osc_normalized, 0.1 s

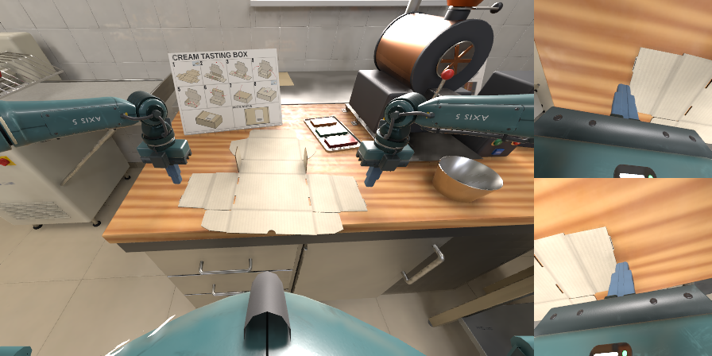R 509 -289 45, -1 0 -100, -2 -100 0, 0. L 521 259 44, 0 1 -100, -4 -100 -1, 0. Base. Head 0 44. Camera 112 0 437, 72 0 -69, 0 -100 0

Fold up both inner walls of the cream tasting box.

[-0.003, -0.003, -0.037, 0.000, 0.000, 0.000, 1.00, 0.003, 0.000, -0.037, 0.000, 0.000, 0.000, 1.00, 0.000, 0.000, 0.000, 0.000, 0.000]
